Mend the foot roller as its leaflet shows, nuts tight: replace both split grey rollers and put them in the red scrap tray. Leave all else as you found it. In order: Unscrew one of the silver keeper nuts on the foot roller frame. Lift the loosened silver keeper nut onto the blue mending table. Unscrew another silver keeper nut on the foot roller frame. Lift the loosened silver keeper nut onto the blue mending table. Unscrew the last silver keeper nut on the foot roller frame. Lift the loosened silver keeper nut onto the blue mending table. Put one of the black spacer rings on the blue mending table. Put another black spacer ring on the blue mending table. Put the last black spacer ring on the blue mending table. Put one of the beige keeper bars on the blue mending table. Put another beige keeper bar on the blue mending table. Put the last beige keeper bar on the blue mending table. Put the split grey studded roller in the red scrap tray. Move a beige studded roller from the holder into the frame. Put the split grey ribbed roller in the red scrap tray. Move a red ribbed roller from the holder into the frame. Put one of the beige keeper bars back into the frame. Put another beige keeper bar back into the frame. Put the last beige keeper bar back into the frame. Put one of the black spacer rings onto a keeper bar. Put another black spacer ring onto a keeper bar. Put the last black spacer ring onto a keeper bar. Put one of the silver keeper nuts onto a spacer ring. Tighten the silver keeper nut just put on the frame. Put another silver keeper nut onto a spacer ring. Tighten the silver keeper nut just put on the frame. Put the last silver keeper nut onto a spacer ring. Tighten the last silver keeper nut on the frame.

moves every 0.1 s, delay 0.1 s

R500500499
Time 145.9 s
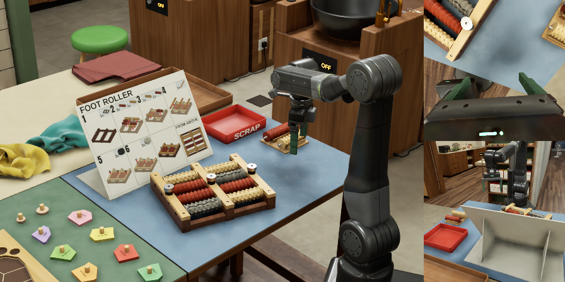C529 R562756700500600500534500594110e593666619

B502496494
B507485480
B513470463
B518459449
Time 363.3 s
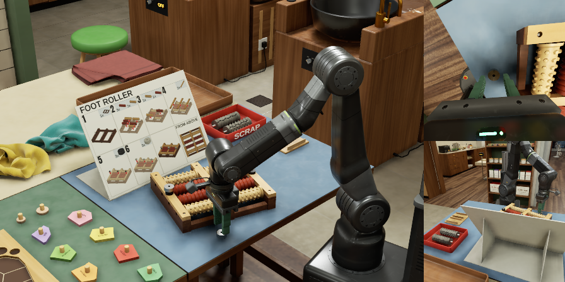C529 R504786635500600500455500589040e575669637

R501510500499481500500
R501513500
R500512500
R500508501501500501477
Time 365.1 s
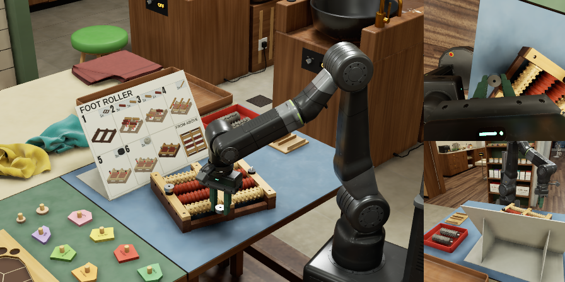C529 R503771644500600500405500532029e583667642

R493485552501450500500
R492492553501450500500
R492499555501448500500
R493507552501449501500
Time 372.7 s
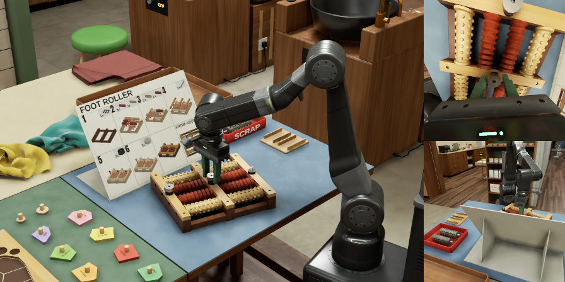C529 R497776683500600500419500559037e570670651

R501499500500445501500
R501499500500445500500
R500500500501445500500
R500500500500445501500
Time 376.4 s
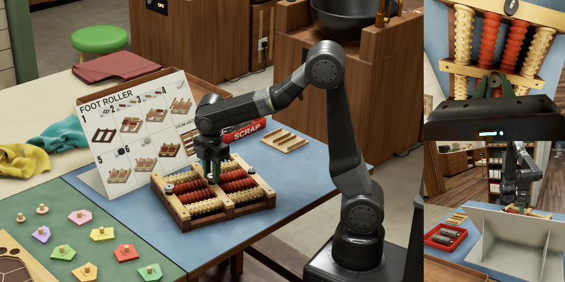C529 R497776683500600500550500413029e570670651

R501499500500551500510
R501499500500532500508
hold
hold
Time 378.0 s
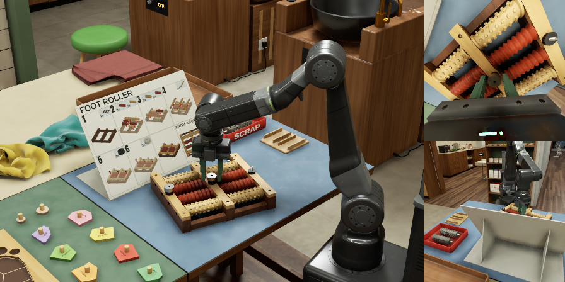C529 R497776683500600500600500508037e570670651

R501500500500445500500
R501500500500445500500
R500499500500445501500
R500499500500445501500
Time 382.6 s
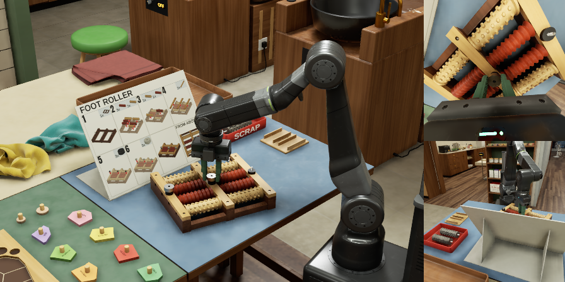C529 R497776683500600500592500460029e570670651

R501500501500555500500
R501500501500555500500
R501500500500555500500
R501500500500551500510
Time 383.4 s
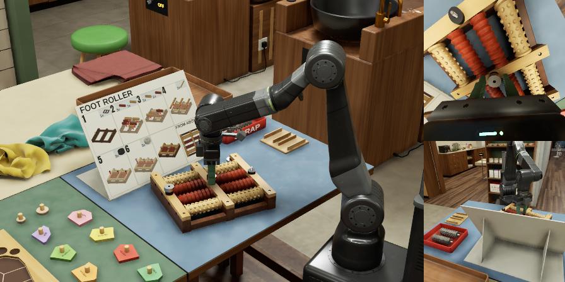C529 R497776683500600500502500400037e570670651

R501499500500478500500
R501499500500459500500
R501499500500450500500
R500500500500449500500
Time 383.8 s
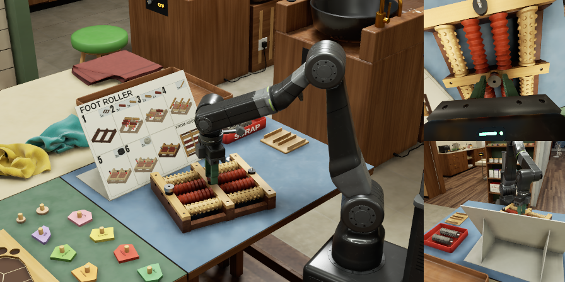C529 R497776683500600500552500415037e570670651

R500500500500449500500
R501499500500449500500
R501499500500449501500
R501500500500449501500
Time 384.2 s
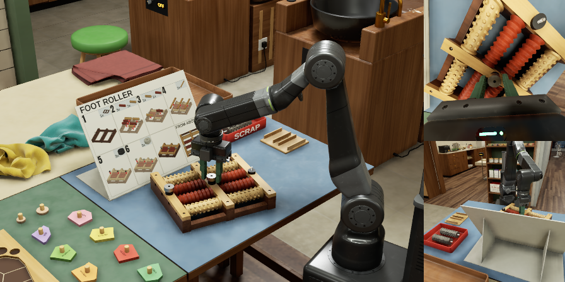C529 R497776683499600500597501477037e570670651

R501500500500449500500
R501499500500449500500
R501499500500449500500
R501499500500449500500
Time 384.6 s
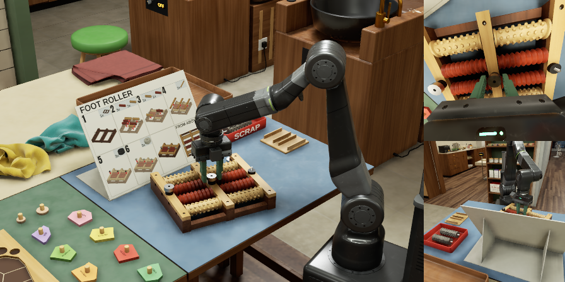C529 R497776683499600500585501552037e570670651

R500500500500449500500
R501500500501449500500
R501499500501449500500
R501499500500453500481
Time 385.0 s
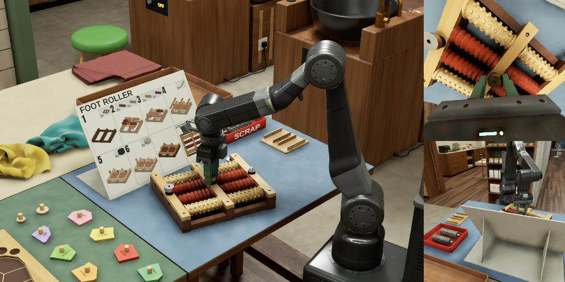C529 R497776683500600500523500597037e570670651

R501500500500471500500
hold
hold
R500499500500500500500
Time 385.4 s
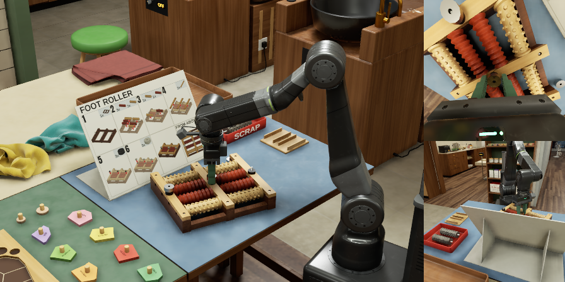C529 R497776683500600500498500600029e570670651

hold
R500499500500504500500
R500499500500524500500
R500499500500545500500
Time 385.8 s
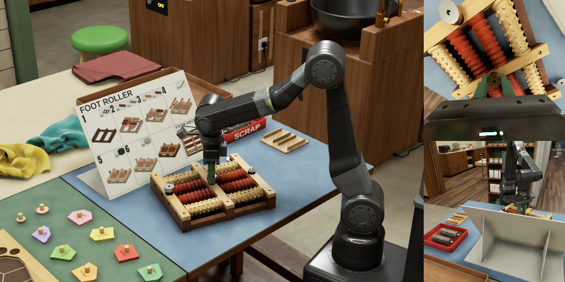C529 R497776683500600500513500599028e570670651

R500499500500554501500
R500499500500556501500
R500499500500556500500
R500499500500555500500
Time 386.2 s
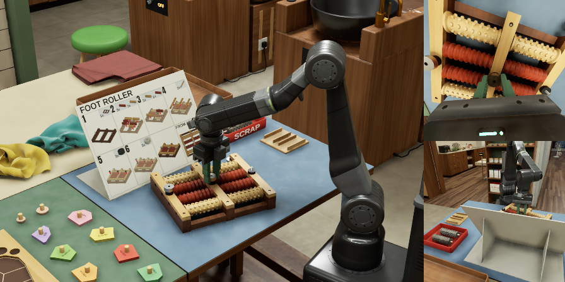C529 R497776683500600500583500556028e570670651

R501499501500555500500
R501499501500556500500
R501499501500556500500
R501499500500555500500
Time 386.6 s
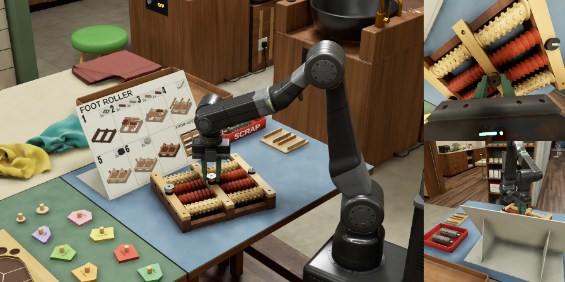C529 R497776683500600500597500475028e570670651

R501499500500555500500
R501499500500552500500
R501499500500532500500
R501499500500512500500
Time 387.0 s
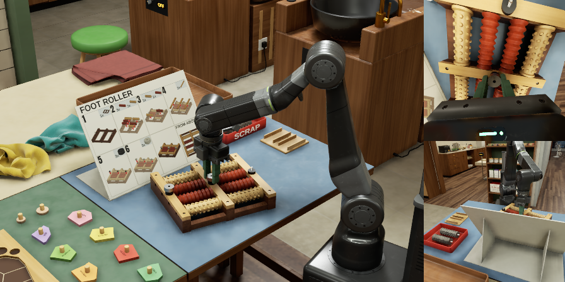C529 R497776683500600500560500420027e570670651

hold
hold
R501499500500520500500
R501499500500538500500
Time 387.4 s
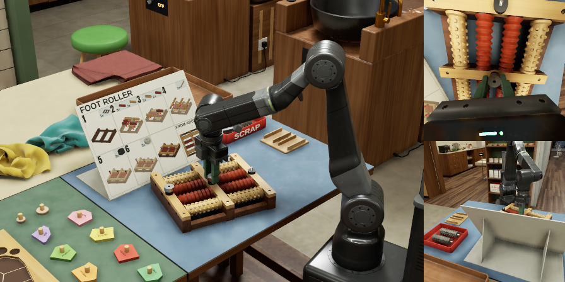C529 R497776683500600500546500411027e570670651

R501499500500528500500
hold
hold
hold
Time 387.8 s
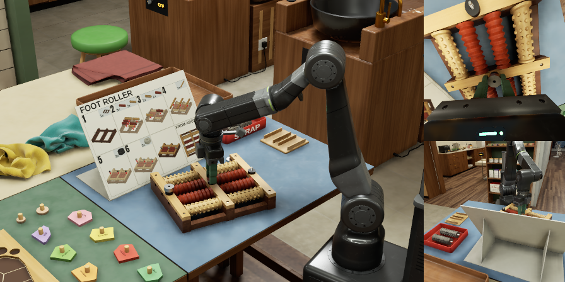C529 R497776683500600500525500403027e570670651

R501499500500502500513
hold
hold
hold
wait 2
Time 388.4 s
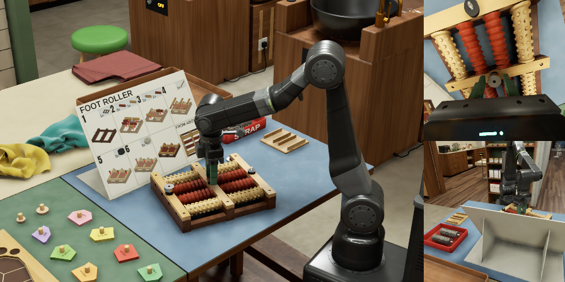C529 R497776683500600500524500403040e570670651

hold
hold
R501495500
R501490500
R501485500
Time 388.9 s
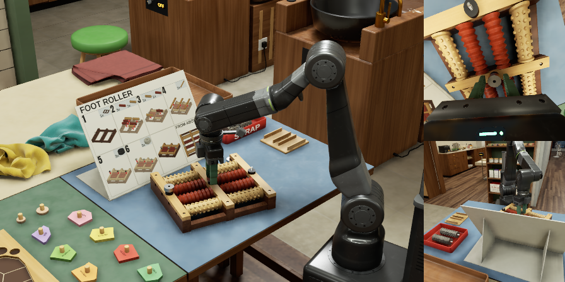C529 R497775683500600500523500403040e571670651

R501482503500496500500
R506485520500477501500
R512491538500457500500
R515496549500449500500
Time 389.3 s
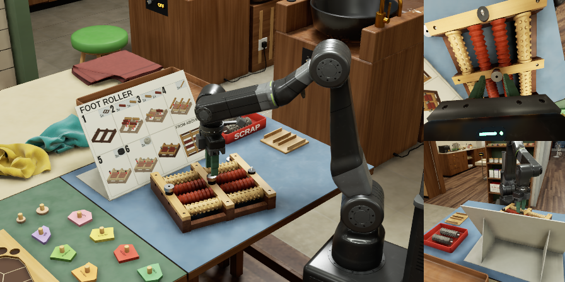C529 R499769689499600500546500411040e573669653

R516501553500447500500
R518504554501447500500
R517507553501448500500
R517512552501447500500
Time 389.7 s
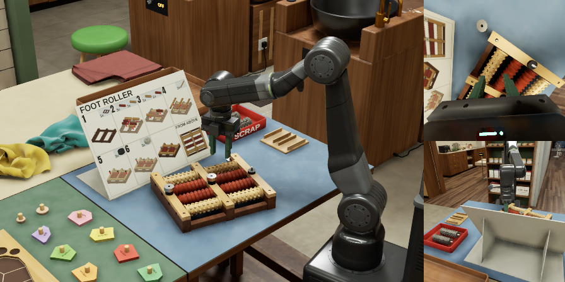C529 R505769712499600500596500472040e571671662

R516517552501446500500
R514522544501445500500
R510527531501445500500
R506526516501458500500
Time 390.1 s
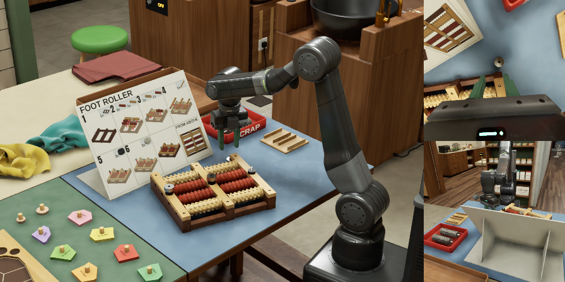C529 R512778733499600499586501552040e565676673

R502521505501480500500
R501513500
hold
hold
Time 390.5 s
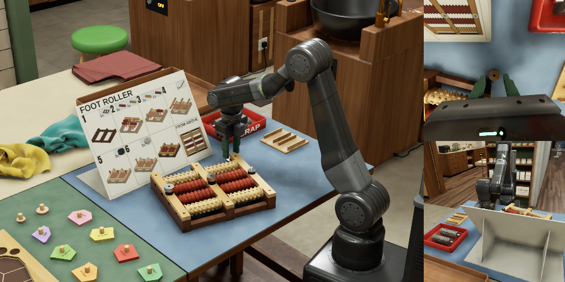C529 R513786736500600500568500574040e563678676

hold
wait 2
R501509499500501500500
R501517499500502500500
R500516499
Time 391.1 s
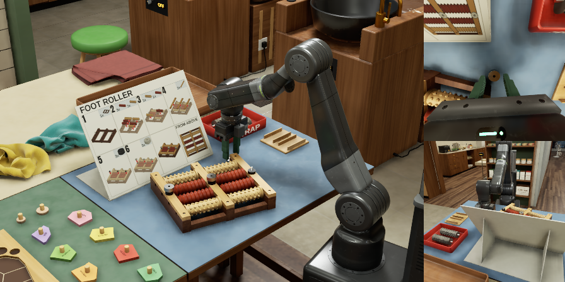C529 R513789736500600500569500573040e561679677

R500509499500500500477
R501504500
hold
hold
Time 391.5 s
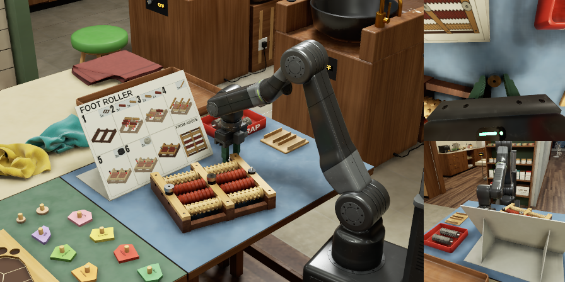C529 R513793736500600500569500572040e560679678

R500499499
hold
hold
hold
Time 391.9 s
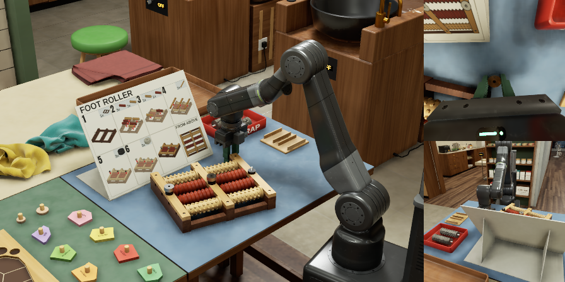C529 R512793736500600500569500572027e560679678

R501489499
R501477499
R500466500
R501461499500498500500
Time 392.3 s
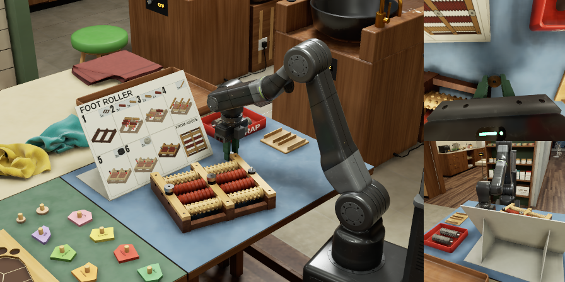C529 R513784736500600500569500572027e564677675

R503467493500485500500
R505478487500470500500
R507486482500456500500
R509490478500447500500
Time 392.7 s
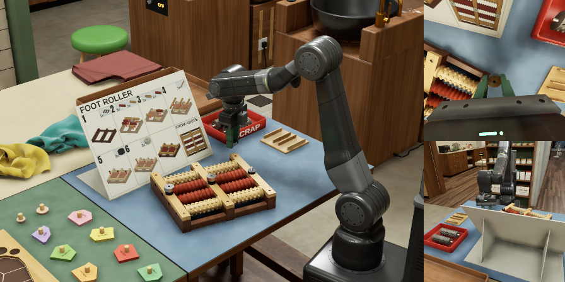C529 R514773731500600500533500594027e570673669

R510492477500444500500
R510494477500443500500
R509496476500443500500
R509496476500443500500
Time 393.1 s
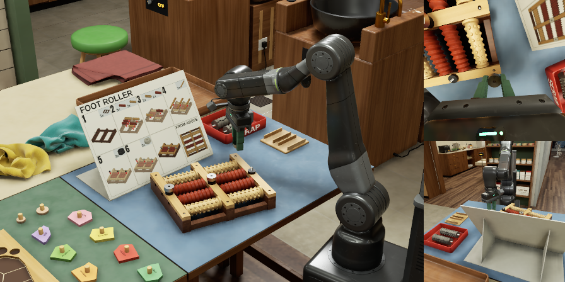C529 R518771721500600500449500586027e576670662

R510497476500442500500
R510498476500442500500
R509498477500443500500
R509499477500443500500
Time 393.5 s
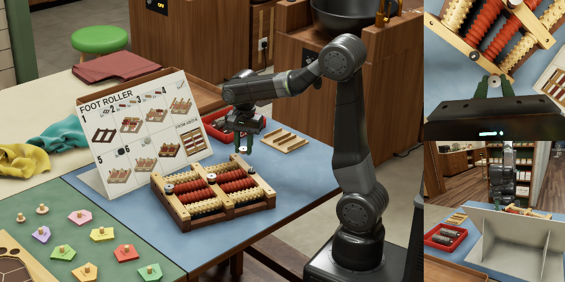C529 R522770710500600500401500515027e583667656

R510500476500443501500
R510501476500444501500
R509503478500452500500
R508504481500463500500
